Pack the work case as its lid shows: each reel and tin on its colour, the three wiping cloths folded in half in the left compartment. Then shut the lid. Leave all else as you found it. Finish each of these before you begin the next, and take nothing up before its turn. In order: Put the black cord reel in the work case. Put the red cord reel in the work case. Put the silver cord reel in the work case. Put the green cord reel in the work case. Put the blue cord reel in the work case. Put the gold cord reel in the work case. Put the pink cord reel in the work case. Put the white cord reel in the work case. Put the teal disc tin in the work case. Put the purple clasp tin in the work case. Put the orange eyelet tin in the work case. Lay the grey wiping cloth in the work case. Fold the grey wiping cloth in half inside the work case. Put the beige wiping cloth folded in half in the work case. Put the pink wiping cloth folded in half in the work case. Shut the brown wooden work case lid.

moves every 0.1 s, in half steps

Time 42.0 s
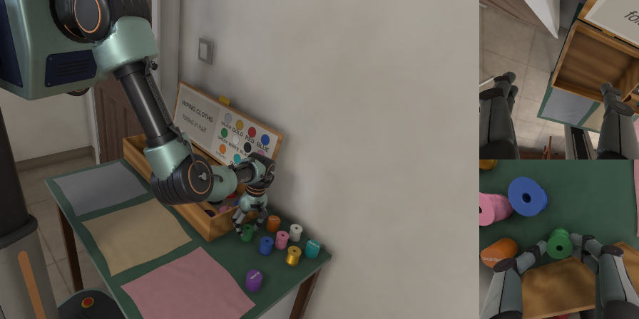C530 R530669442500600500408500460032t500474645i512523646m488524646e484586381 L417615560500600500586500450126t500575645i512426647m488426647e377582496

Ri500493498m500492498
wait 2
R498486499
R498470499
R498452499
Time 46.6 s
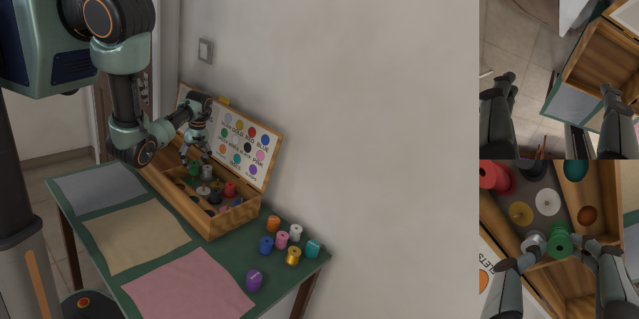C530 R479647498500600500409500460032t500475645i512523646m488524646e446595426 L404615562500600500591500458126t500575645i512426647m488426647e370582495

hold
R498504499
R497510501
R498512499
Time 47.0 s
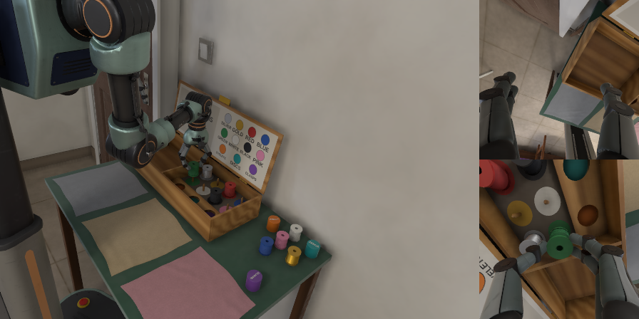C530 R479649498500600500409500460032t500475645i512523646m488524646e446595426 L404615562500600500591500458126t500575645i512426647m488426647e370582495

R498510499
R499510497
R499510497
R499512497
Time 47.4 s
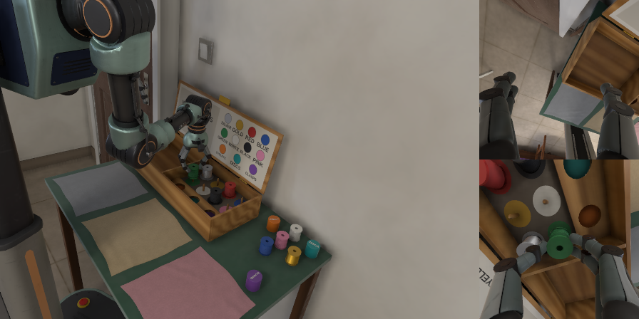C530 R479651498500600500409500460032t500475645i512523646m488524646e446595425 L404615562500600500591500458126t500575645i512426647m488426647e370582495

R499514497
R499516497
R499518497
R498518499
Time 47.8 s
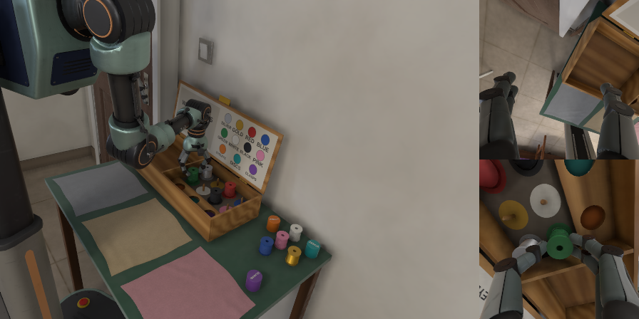C530 R479656498500600500409500460032t500475645i512523646m488524646e446595425 L404615562500600500591500458126t500575645i512426647m488426647e370582495

R498516499
hold
R499502497
hold
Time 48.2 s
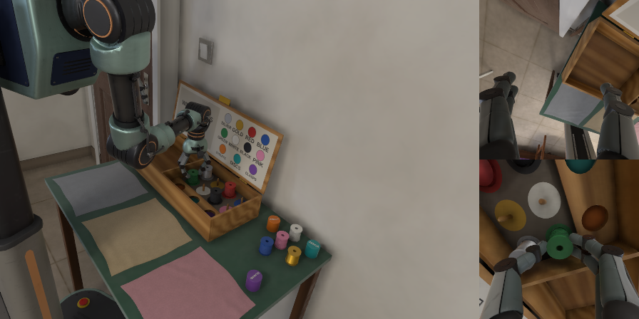C530 R479658498500600500409500460032t500475645i512523646m488524646e446595425 L404615562500600500591500458126t500575645i512426647m488426647e370582495

hold
Rt500508498i500495499m500493498
Rt500503500i500498500m500498500
Rt500499500i500501500m500501500
Rt500498500i500502500m500502500
Rt500497500i500503500m500503500
Rt500496500i500504500m500504500
Rt500496500i500505500m500505500
hold
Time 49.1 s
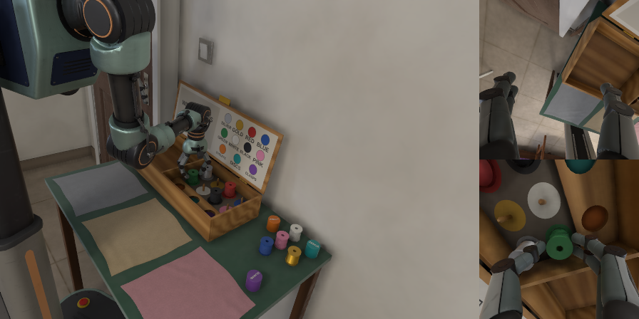C530 R479658498500600500409500460041t500470645i512528646m488528647e446595425 L404615562500600500591500458126t500575645i512426647m488426647e370582495

Ri500503500
hold
hold
hold
R501486498t500497500i500504500m500503500
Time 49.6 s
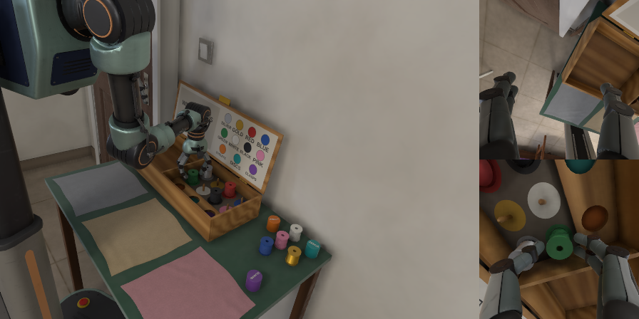C530 R479658498500600500409500460045t500468645i512531646m488531647e446595425 L404615562500600500591500458126t500575645i512426647m488426647e370582495

R501472498
R502456494t500497500i500503500m500503500
R509448486500502500500
R531458463500506500500
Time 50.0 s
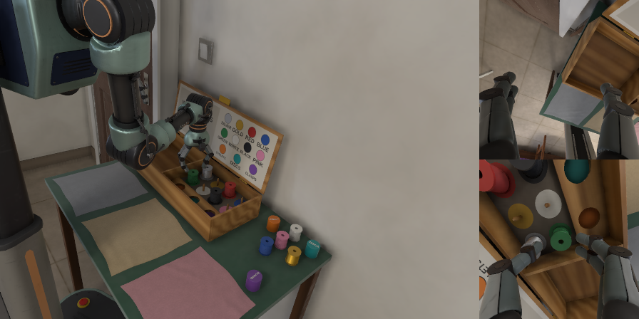C530 R481648496500600500408500461051t500465645i512534646m488534647e447596424 L404615563500600500591500458126t500575645i512426647m488426647e370582495

R554474441500510500500
R565482428500512500500
R572484422500512500500
R569490423500514500500
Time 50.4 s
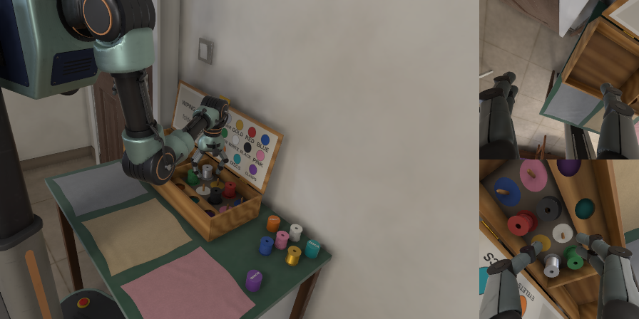C530 R493645483500600500405500468052t500465645i512534646m488534647e460597411 L404615562500600500591500458126t500575645i512426647m488426647e370582495

R569494423500518500500
R568498427500518500500
R569500425500518500500
R569500423500516500500
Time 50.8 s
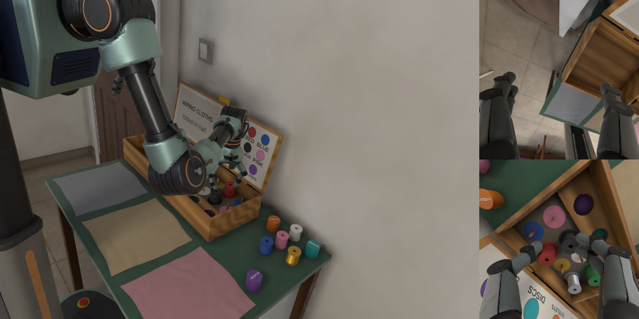C530 R510645465500600500402500482052t500465645i512534646m488534647e480590392 L404615562500600500591500458126t500575645i512426647m488426647e370582495

R569500423500516500500
R569500423500518500500
R569500423500518500500
R569500423500518500500
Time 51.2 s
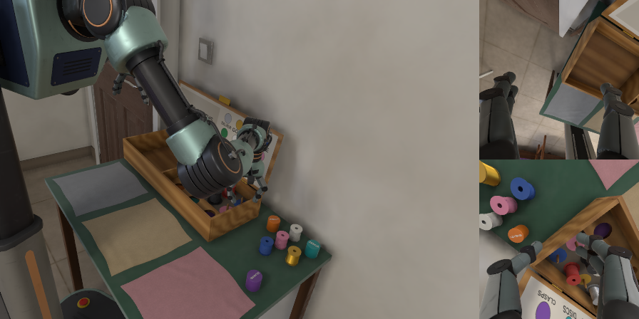C530 R524645451500600500400500493052t500465645i512534646m488534647e497574377 L404615562500600500591500458126t500575645i512426647m488426647e370582495

R569500425500518500500
R566502427500518500500
R563508430500518500500
R552526441500514500500
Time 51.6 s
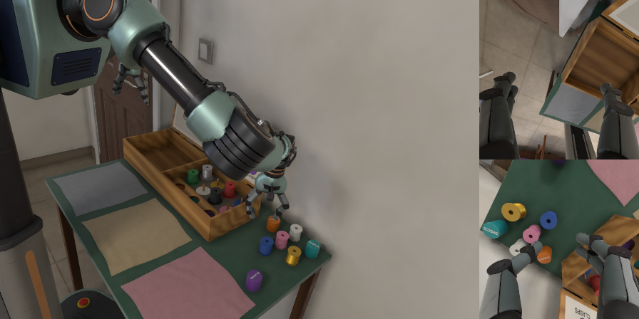C530 R541647434500600500400500508052t500465645i512534646m488534647e508556369 L404615562500600500591500458126t500575645i512426647m488426647e370582495

R538546456500508500500
R520558475
R505558491501500498500
R499558497
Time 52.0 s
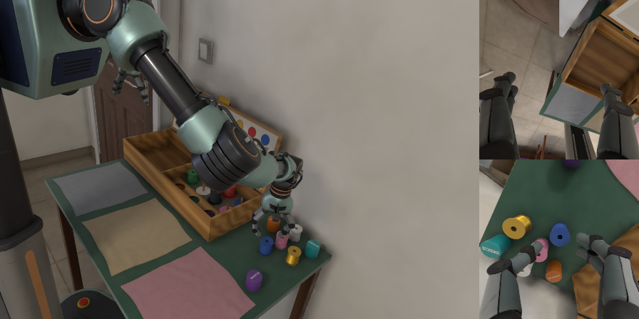C530 R545660429499600501401499511052t500465645i512534646m488534647e503564371 L404615562500600500591500458126t500575645i512426647m488426647e370582495

R496552499
R496540499
R498526499
R498510499
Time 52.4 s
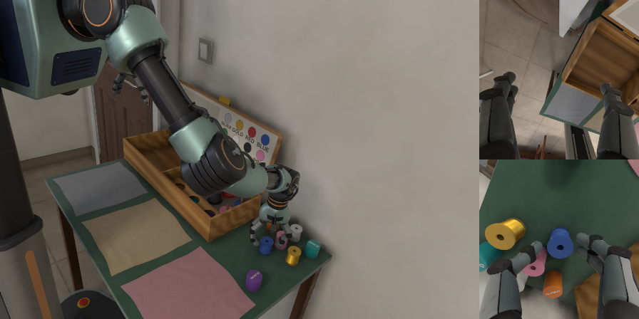C530 R545669429500600500401500511052t500465645i512534646m488534647e499572376 L404615562500600500591500458126t500575645i512426647m488426647e370582495

hold
R496498499
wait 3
Rt500505500i500495500m500495500
hold
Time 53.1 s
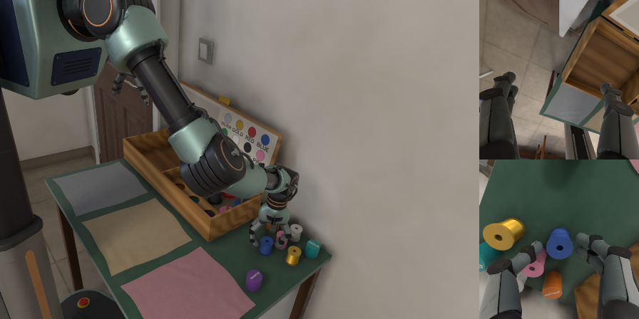C530 R545669429500600500401500511050t500466645i512533646m488533647e498573376 L404615562500600500591500458126t500575645i512426647m488426647e370582495

Rt500505500m500495500
Rt500505500i500496500m500495500
Rt500505500i500495500m500495500
Rt500505500m500495500
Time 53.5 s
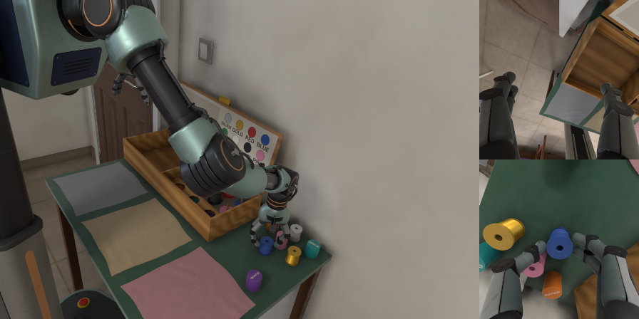C530 R545669429500600500401500511038t500472645i512528646m488527647e498573376 L404615562500600500591500458126t500575645i512426647m488426647e370582495

Rt500505500i500496500m500495500
Rt500499500i500496500m500498500
Rt500499500i500496500m500500499
Rt500503499i500499500m500497499
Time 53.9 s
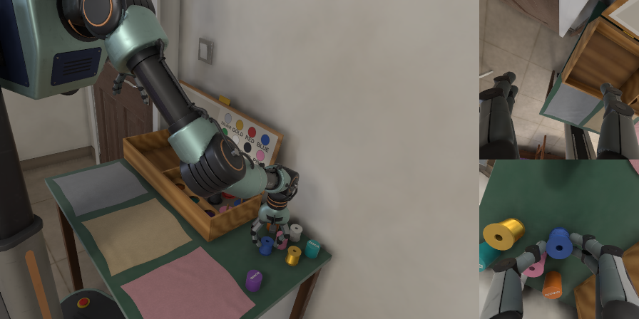C530 R545669429500600500401500511035t500473646i512524647m488525647e498573376 L404615562500600500591500458126t500575645i512426647m488426647e370582495

Rt500509498i500498499m500495499
Rt500511497i500497499m500493499
Ri500496499
Rt500508498i500495499
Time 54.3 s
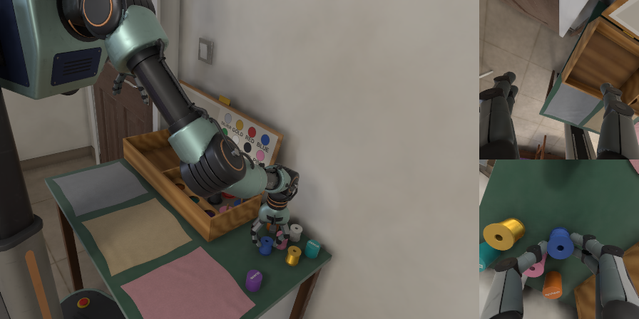C530 R545669429500600500401500511032t500476645i512524646m488525647e498573376 L404615562500600500591500458126t500575645i512426647m488426647e370582495

Rm500492498
Ri500494499
Rt500508498
R498490499
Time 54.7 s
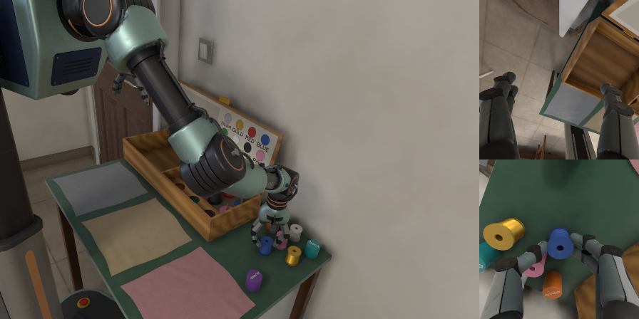C530 R545669429500600500401500511032t500475645i512524647m488524647e498573376 L404615562500600500591500458126t500575645i512426647m488426647e370582495

R498480499t500509498m500492498
R498466499i500494498
R496452499
R499434497t500509497
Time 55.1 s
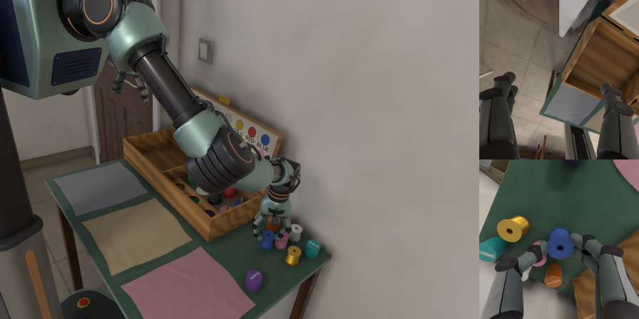C530 R545660429500600500401500511032t500475646i512524646m488524647e501568372 L404615562500600500591500458126t500575645i512426647m488426647e370582495

R499424497
R496418505t500510497m500491497
R489414517t500511497i500493498m500490497
R477432538
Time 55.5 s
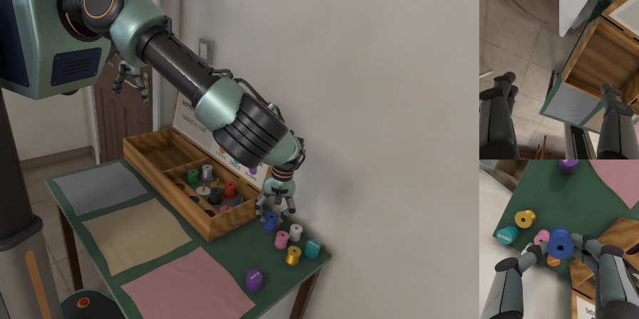C530 R545645431501600500401500511031t500476645i512524646m488524646e512549368 L404615562500600500591500458126t500575645i512426647m488426647e370582495

R466454562
R460476577
R459490587
R459496587
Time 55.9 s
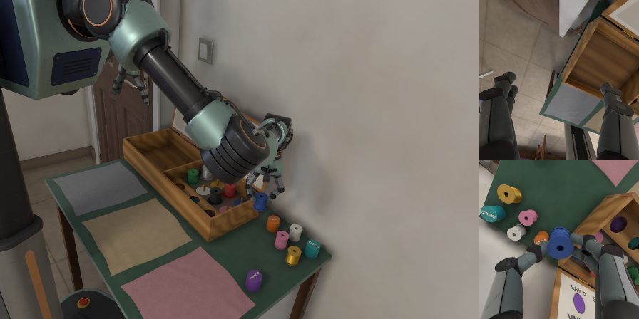C530 R536639449500600501401500511031t500476645i512524646m488524646e507562374 L404615562500600500591500458126t500575645i512426647m488426647e370582495

R455498590
R458500584498500499500
R460502577
R465512564
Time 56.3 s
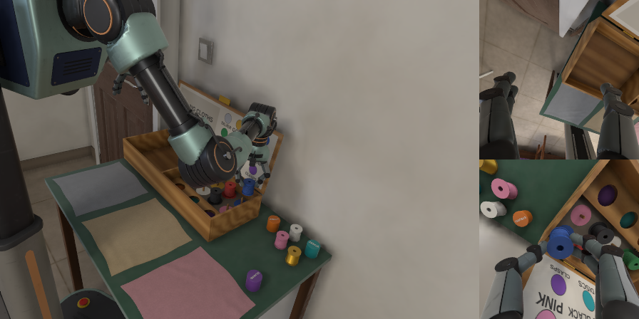C530 R528640465500600500401500511031t500476645i512524646m488524646e495582393 L404615562500600500591500458126t500575645i512426647m488426647e370582495

R478528541
R488534521
R493528506
R498516499
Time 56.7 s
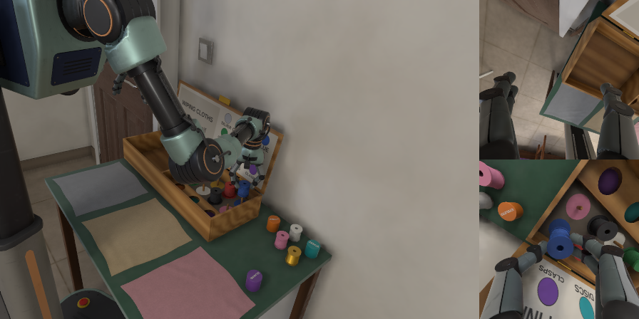C530 R525647471500600499401500511031t500476645i512524646m488524646e489587401 L404615562500600500591500458126t500575645i512426647m488426647e370582495

R499506497
hold
hold
hold
R498502499
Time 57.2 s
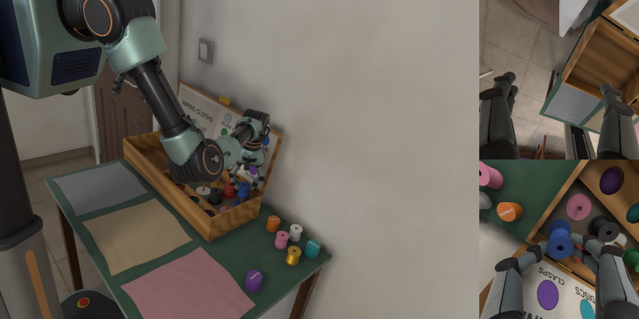C530 R525647471500600500401500511031t500476645i512524646m488524646e488587401 L404615562500600500591500458126t500575645i512426647m488426647e370582495

R499508497
R499510497
R499510497
R498512499
